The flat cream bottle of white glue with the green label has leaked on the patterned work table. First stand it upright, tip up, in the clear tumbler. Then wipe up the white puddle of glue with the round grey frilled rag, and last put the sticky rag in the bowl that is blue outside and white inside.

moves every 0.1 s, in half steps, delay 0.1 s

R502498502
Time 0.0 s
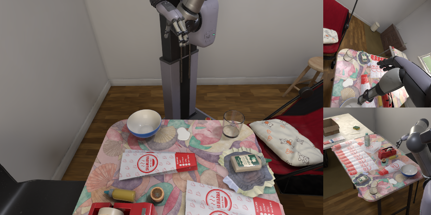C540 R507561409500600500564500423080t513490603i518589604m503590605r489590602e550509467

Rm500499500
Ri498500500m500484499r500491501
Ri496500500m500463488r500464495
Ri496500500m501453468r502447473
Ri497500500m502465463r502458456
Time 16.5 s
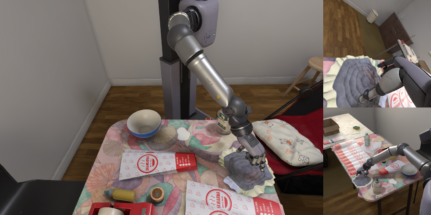C540 R565643342501600499555499417057t513491604i512585605m505537562r492534555e511561411

hold
hold
R498498504
hold
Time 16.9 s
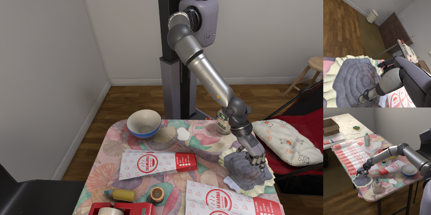C540 R565643342501600499555499417057t513491604i512585605m505537562r492534555e511561411

hold
hold
hold
Ri501503499m500500506r500499502
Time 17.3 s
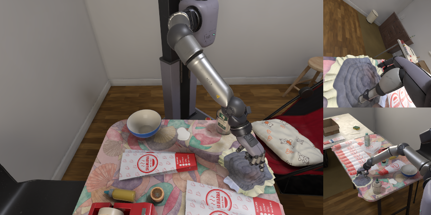C540 R565644342501600499555499417057t513491604i512585605m505537562r492534555e511561411

Rt500499500i503504499m499506522r500499516
Ri504504499m498527538r499513537
Rt500499500i504504499m499547535r498540544
Rt500499500m499542519r498551529
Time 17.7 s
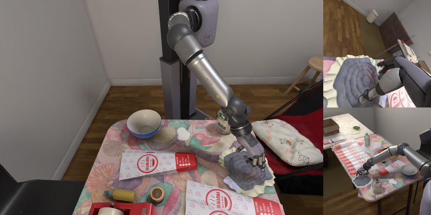C540 R565643342501600499555499417066t512490604i516587605m504551595r491538584e511561411

Rm500528504r499539509
Rm500513500r500521499
Rr500511498
Rr500506499
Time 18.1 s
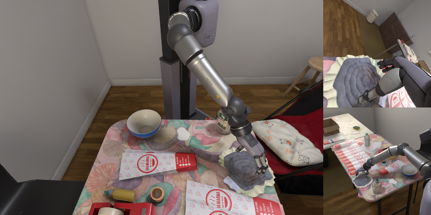C540 R565644342501600499555499417080t513490603i517589604m504589606r490586603e511561411

R500500502t500501500i500498500m500499499r500501500
R500512502r500499500
R500524502t500503501i500498501m500497500r500497500
R500534502t500502501
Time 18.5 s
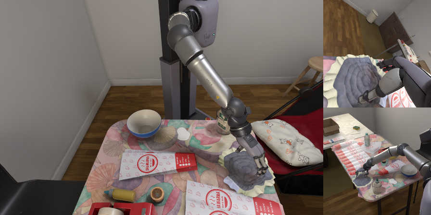C540 R564645342501600499555499417080t513491603i517585606m504588605r489588602e511561411

R500538504t500504501m500499500r500497500
R500536504t500509502i500498501m500499500
R500530502t500502500i500499500m499500500
R500516502t500508501i500496501m500497500
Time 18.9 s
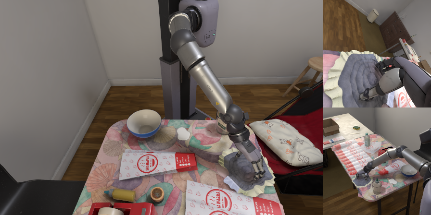C540 R564652342501600499555499417076t513497605i517585606m504586605r490585602e514565410

R500506502t500498500i500502500m500500499r500499500
Rt500505501i500502500m500498500r500496500
Rt500515501i500495501m500496501
Rt501532499i500484502m500491501
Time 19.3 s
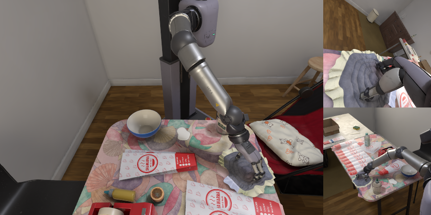C540 R565652342501600499555499417074t512497605i517584606m503585605r490583602e514566410

Rt503548492i500475501m500486500
Rt504543488i500477499m500487499r500498500
Rt505535480i500473490m500478496r500491500
Rt504526481i500470484m501470493r500483500
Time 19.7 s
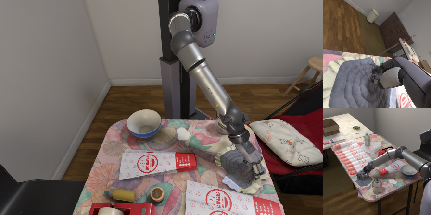C540 R565652342502600498555498417006t515544598i517556608m503569605r490580602e514566410

Rt497478509i501502498m500492501r500481500
Rt497480511i501496500r500497500
Rt498482510i501497501m499501504r500495500
Rt499495503i500496500m500497501r500494500
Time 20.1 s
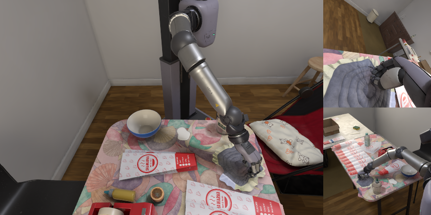C540 R565653342501600498555498417007t513534603i518551605m503555605r490565602e514567410

Rt500501501i500495500m500495500r500495500
Rt500503501i500495500m500494500r500494500
Rt500503500i500495500r500494500
Rt500505500i500494500m500494500
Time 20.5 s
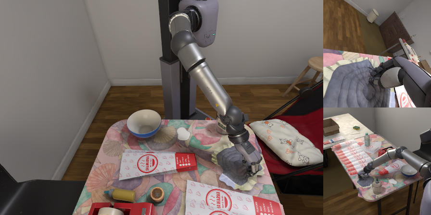C540 R565652342501600498555498417002t513533605i518546606m503549606r490558603e514566410

Rt500506500i500494499m500494500r500494500
Ri500494498m500494499r500494500
Rt500507499m500493499r500494500
Rt501514496i499494498m500497498r500491499
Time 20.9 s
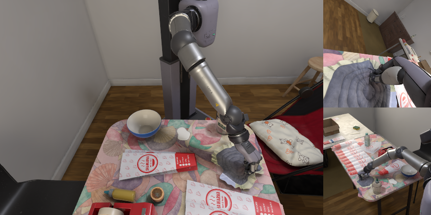C540 R565652342501600498555498417000t512535606i518542605m503543606r490550603e514566410

Rt504531486i497484493m501494496r500489499
Rt508543472i496475486m501490493
Rt510544467i495472483m501488492
Rt509540469
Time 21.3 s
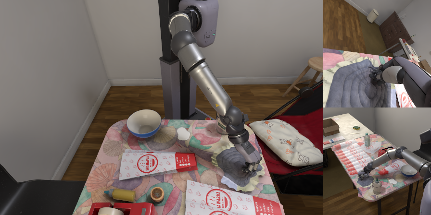C540 R564653342501600499555498417000t512544603i519540605m504541604r489539602e514567410

Rm500487493
R500500504
R498490504
R494480506t508536473i496477486m501489494r500501501
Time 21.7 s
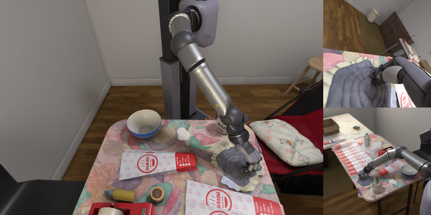C540 R564653342501600499555498417000t512545603i519540605m504541604r490538602e514566410

R485476513t504518489i498491495m500500498r499509502
R475478521498500500500t502502497i499498498m500502499r500506500e478466503
R471484524t501479502i500514501m500513501r500512500
R475488521498500498500t500484503i500507500m500505501r500504499
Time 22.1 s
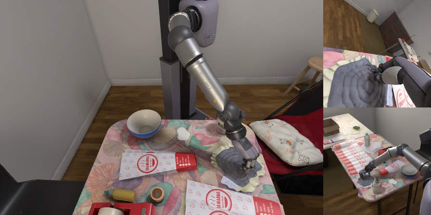C540 R561649344501600498555498417000t512546601i519541604m503543604r489544602e512562411

Rt500477504i501513501m500512502r500510500
Rt501475503i501518501m500516501r500516500
Rt500474500i499524500m500521500r501520500
Rt500473500i499526500m500522500r500524500
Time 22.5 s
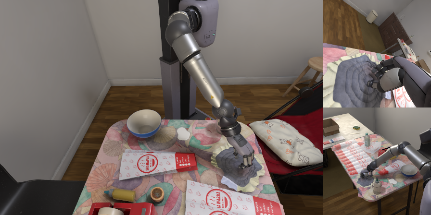C540 R559648346502600497555497417026t512520605i520559605m503559606r489560603e510558412

Rt501474499i498525499m501526500r500522500
Rr500516499
Rm500511499r500510499
Rr500506500
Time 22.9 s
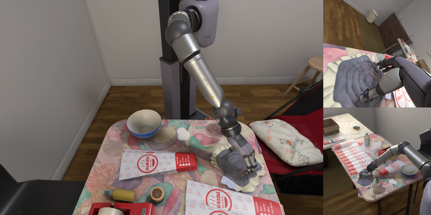C540 R559648346502600498555497417080t513492604i518588605m504587606r489585602e510558412

Rr500503500
hold
hold
hold
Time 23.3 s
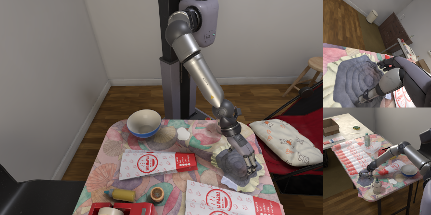C540 R559648346502600498555497417080t513491604i517588605m503589605r489589602e510558412

hold
R500502502
R500512502
R500522504
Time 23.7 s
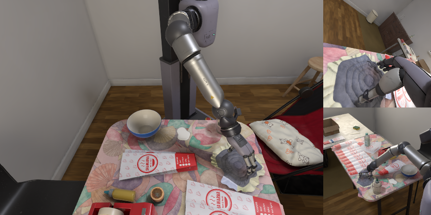C540 R559649346502600498555497417080t513491604i517588605m503589605r489589602e510558412

R500526504
R500524502
R500514502
hold
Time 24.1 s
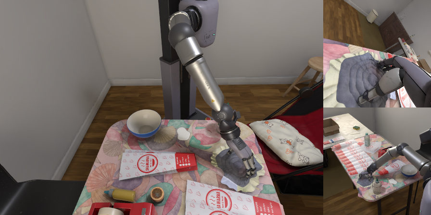C540 R559653346502600497555497417080t513490603i517588605m503589605r489589602e513560411

hold
R498508500
hold
Rt501509501i500494501m500495500r500495500
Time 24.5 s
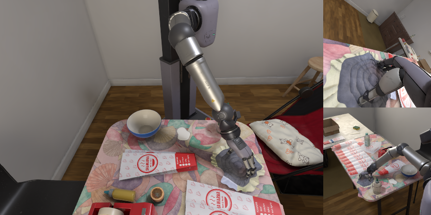C540 R559653346502600498555497417080t512490603i517588605m503589605r489589602e513560411

hold
Rt501509501i500494500m500495500r500495500
Rt501509501i500495500m500494500r500495500
Rt501508501i500495500m500494500r500495500
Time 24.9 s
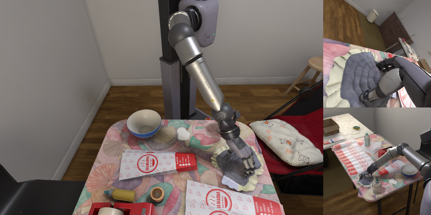C540 R559653347501600498555497417074t512496604i517582605m503584605r489583602e512560411

Ri500495500m500494500r500495500
Rt501507500i500495500m500494500r500495500
Ri500495500m500495500r500495500
Rt501507500i500495500m500495500r500495500
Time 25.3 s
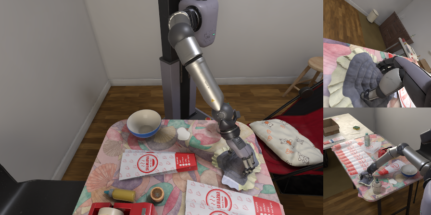C540 R559653347501600498555498417064t512499604i517575605m503577605r489577602e512560411

Rt500507500i500495500m500495500r500495500
Rt500507500i500495500m500495500r500495500
Rt501507500i500495500m500495500r500495500
Rt501508500i500495500m500495500r500495500
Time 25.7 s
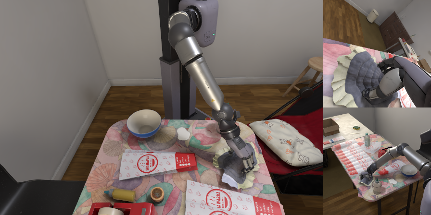C540 R559653347501600498555498417055t512503604i517569605m503571605r489571602e512560411

Rt501507501i500495500m500495500r500495500
Rt501508501i500495500m500495500r500495500
Ri500495500m500495500r500495500
Rt501507500i500495500m500495500r500495500
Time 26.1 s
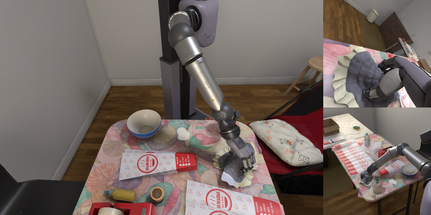C540 R559653347501600498555497417047t512505604i517564605m503565605r490565602e512560411

Ri500495500m500495500r500495500
Ri500495500m500495500r500495500
Rt501507500i501495500m500495500r500495500
Ri501495500m500495500r500495500
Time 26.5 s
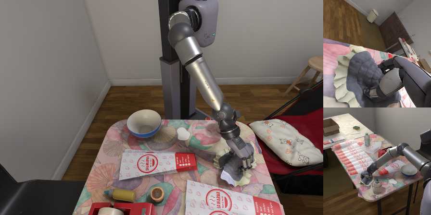C540 R559653347501600498555497417039t512507604i517558605m503559605r490558602e512560411

Rt501507500i500495500m500495500r500495500
Rt501507500i500495500m500495500r500495500
Rt501508500i500495500m500495500r500495500
Ri500495500m500495500r500495500
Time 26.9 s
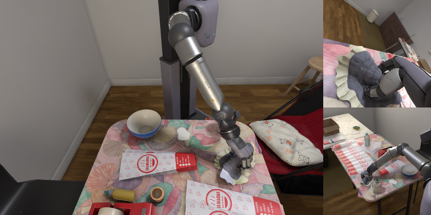C540 R559653347502600498555497417030t512509604i518552605m503553605r490552602e512560411

Rt500507500i500495500m500495500r500495500
Rt500507500i500494500m500495500r500495500
Rt500507500i500494500m500495500r500494500
Rt501507500i500494499m500495500r500494500
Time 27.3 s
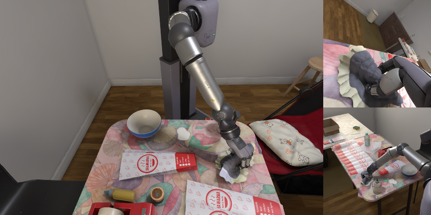C540 R559653346502600498555497417019t512514604i518545606m503547605r489546602e513560411

Rt501507500i500494498m500495500r500494500
Rt501507500m500495500r500495499
Rt501507500m500495500
Rt500508500
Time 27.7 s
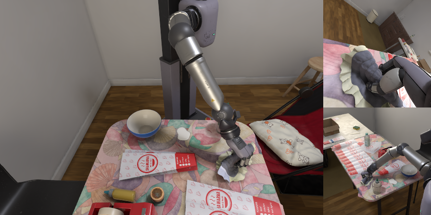C540 R559653347502600498555497417008t512519604i518539604m503541605r489540602e513560411

Rt500509500i500499500r500499500
Rt501509499i499500500m500498499
Rt503526491i498489495m501492496
Rt506541479i497479488m502488492
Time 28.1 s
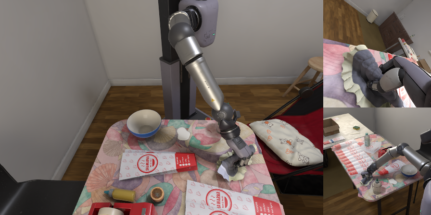C540 R559652347502600498555497417004t512522605i518540605m503539605r489538602e513560411

Rt507545473i497476485m502486491
Ri496476485
Rt507544473i496475484
hold
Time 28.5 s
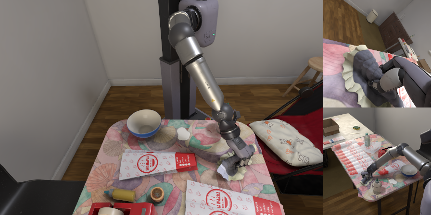C540 R559653346502600497555497417001t512525604i518539605m503538605r489538602e513560411

Rt507545472i496474483
hold
hold
R494494504
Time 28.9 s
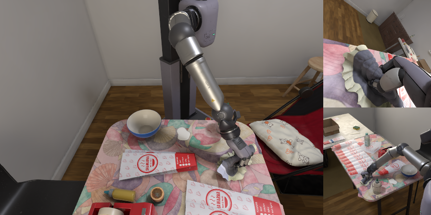C540 R559653346502600497555497417001t512525604i518539605m503538605r489538602e513560411

R490474507
R487442513
R481412519e445442519
R469396526e420442529
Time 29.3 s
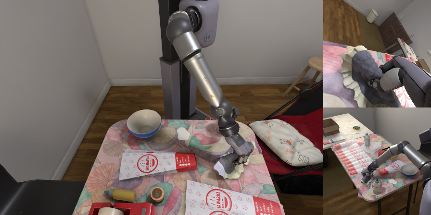C540 R557647347502600498555497417001t512525604i518539605m503539605r489538602e511556412

R456398529
R434414534502496502500
R416432537502494502500
R402454542502492502500
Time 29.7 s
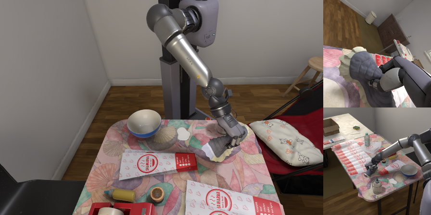C540 R548629352501600497556497417001t512525604i518539605m503539605r489538602e495546418

R400472544502492502500t507545472e395510560
R420488545502492502500e433494550
R442496541502494502500e478462535
R456498537502496502500e512436525
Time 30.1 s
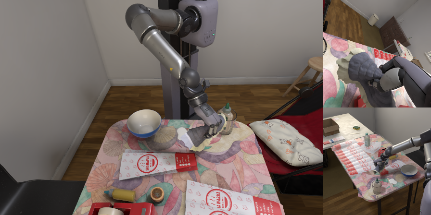C540 R531625360501600498560498420001t512526604i518539605m503539605r489538602e476547428

R460496534502496502500e529428520
R462496532e531438516
R470498530e527452514
R476500529500498500500e523464511
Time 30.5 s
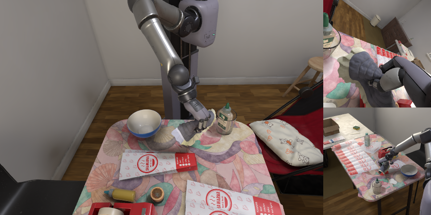C540 R524624366501600499562499422001t513526604i518539605m503539605r489538602e479535433

R482502529500498502500e521468511
R482502531e519472509
R482502531502498502500e519474509
R482502531e519476509
